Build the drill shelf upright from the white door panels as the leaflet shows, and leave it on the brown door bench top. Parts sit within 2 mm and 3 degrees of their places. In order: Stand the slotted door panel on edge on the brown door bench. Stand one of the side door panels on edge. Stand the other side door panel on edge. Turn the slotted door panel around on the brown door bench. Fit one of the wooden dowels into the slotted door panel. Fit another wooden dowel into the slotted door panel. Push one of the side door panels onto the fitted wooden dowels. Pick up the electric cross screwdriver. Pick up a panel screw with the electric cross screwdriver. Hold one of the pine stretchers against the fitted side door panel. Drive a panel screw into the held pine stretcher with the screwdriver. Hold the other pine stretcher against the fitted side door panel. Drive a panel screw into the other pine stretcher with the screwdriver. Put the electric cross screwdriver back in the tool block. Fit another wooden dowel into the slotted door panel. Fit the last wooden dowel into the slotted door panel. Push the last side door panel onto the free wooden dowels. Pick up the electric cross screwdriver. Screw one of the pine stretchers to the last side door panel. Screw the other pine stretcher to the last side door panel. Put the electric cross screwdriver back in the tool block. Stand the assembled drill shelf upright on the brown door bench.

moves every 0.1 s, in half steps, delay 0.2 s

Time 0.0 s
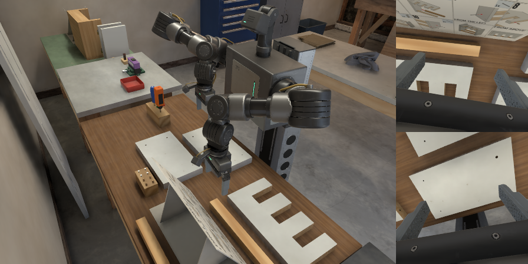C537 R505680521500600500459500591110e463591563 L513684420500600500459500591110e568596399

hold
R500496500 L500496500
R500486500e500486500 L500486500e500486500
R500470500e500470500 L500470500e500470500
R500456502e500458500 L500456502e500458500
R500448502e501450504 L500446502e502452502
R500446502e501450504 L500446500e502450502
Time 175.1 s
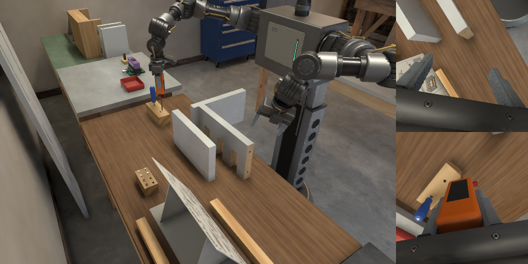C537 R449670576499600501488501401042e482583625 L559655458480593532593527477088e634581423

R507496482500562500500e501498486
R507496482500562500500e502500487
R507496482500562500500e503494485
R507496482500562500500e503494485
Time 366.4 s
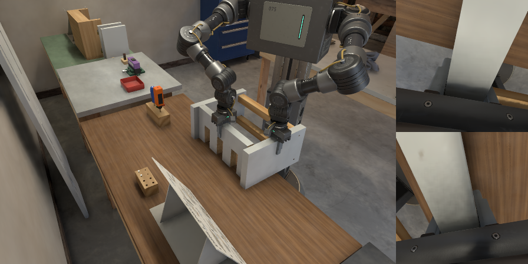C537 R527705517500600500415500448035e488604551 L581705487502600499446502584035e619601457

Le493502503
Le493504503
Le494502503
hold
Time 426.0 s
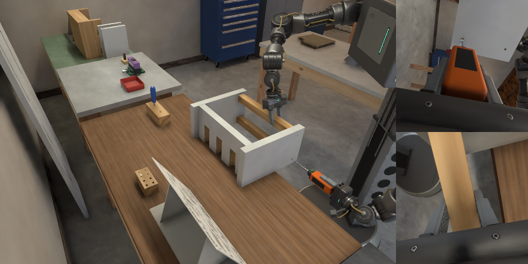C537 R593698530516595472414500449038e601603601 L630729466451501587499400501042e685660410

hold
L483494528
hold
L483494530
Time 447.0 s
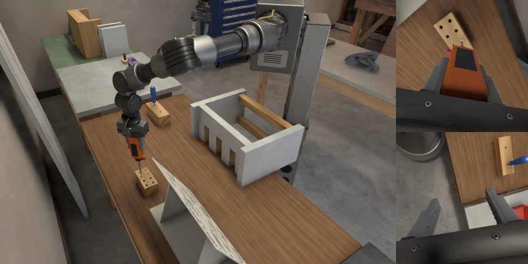C537 R501633664491593464417473451072e562563716 L436684468500600501404499527042e485582450

hold
hold
hold
hold
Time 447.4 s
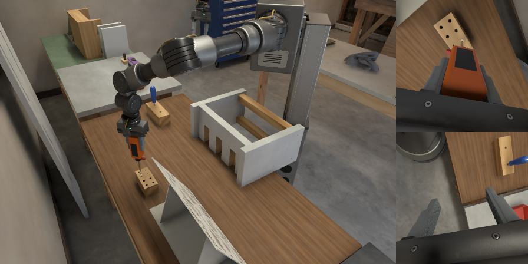C537 R501633664491593464417473451072e562563716 L435684468500600501404499527042e485582450

L500500500
L500496498
L500486498
L500474500
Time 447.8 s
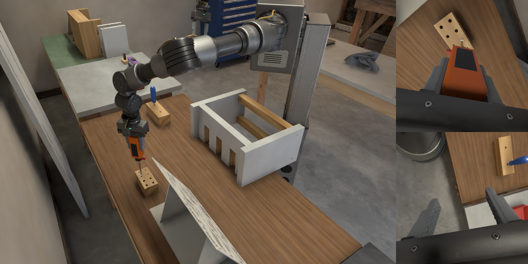C537 R501633664491593464417473451072e562563716 L436684468500600501404500527042e485582450

L502462502
L502454502
L502444500
L500438498
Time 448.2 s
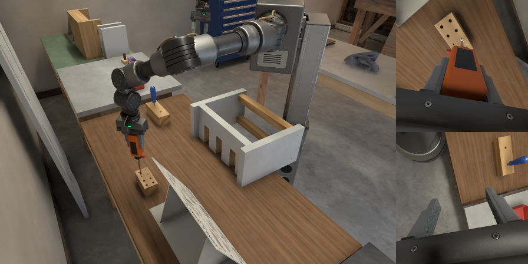C537 R500633663492593464417474451072e562563716 L435682467500600502404500527042e486580449

L500440500
L500446500
L502458500
L502470500e504480499
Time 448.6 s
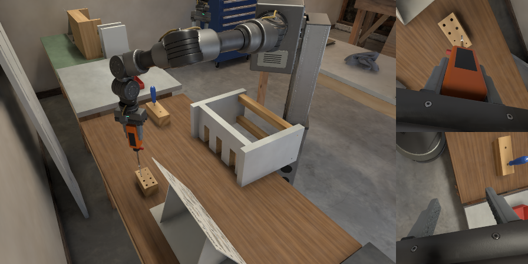C537 R501633663491593464417473451072e562563716 L435671467500600502404499527042e488574447

L500484500e500486502
hold
hold
hold
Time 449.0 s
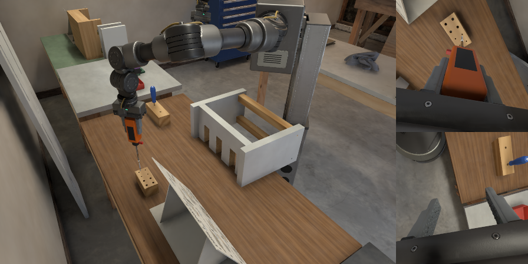C537 R501633663491593464417473451072e562563716 L436663467500600502404500527042e489570446

hold
R506506487500504498500 L507496503500494498500
R509514470499508496500 L511494504501484496500
R514526442499512494500 L517494505501470494500
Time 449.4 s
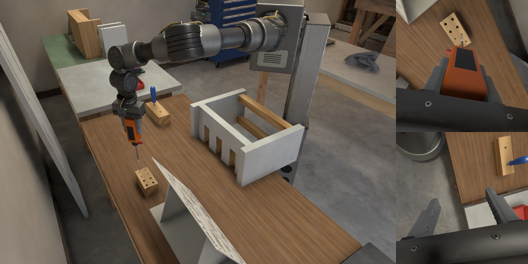C537 R500633663491593464417473451072e562563716 L435663467500600502404500527042e489570446

R516534422500518492500 L523494504500458492500
R520544401500522490500 L529492505502450489500
R523552386500526488500 L534490506502444487500
R526556379497528486500e418520452 L534490508502440487500
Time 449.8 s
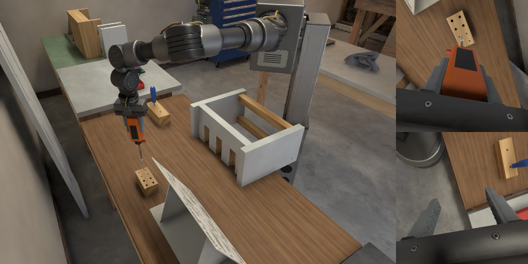C537 R503638653492593465412477458072e557565715 L438662468504600502400503509042e489571446

R528554379497528486503e412522441 L534490508502440487500
R528554381499528486500 L534490508504440487500
R528554379500526488503 L532490510504440487500e513500485
R526554377500528488500 L532490510501440486500e515488485
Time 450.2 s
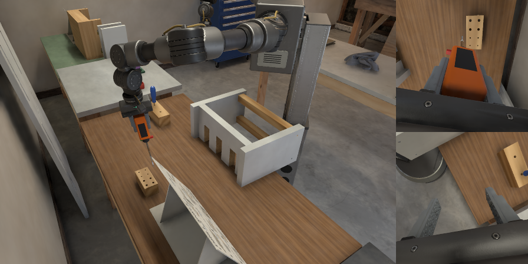C537 R507649630494594465404485475075e541569706 L445661469511599506406512469042e491572443

R526554381498528488500 L532490508502440487500e519490482
R524550392498526488500 L534490510502440487500
R521542406498522490500 L532490510502440487500
R518530432499516492500 L532490510501440486500
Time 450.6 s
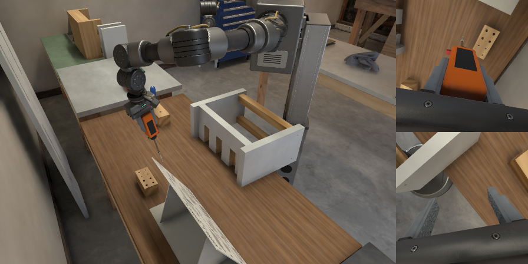C537 R512660605496594466400494494078e521577687 L451660471516598513428520434042e494571440

R512520455499510494500 L532492510503440485500
R506510480 L530494511504442487500
L530494511502442487500
R502500502 L530496511502440487500
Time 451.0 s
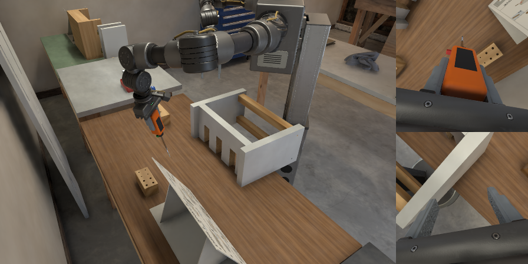C537 R515667590498594466400500506078e512584673 L458658472518596521464527411042e500574434

L532496510502440487500
L530496509502440487500
L530496509501442486500
L530498509503444481500
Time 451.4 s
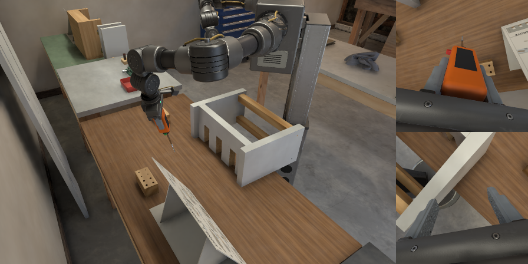C537 R515667589498594466400500507078e511585672 L464658474515594529506529404042e507577428

L530496511501448475500
L532496510502454467500e504498499
L534496510503460461500
L534494508506464454500
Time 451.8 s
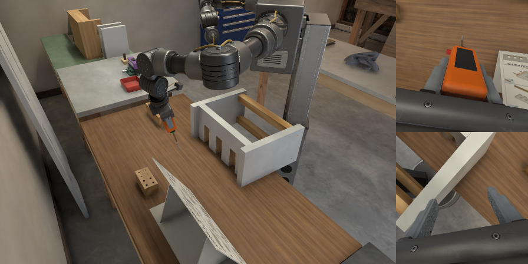C537 R515667589498594466400500507078e511585672 L469658475513593535541527413042e513580424

L534494510507466450500
L534494510506468448500e471498520
R500500500 L534494510504468448500e473496519
L532492510504468448500e476502513
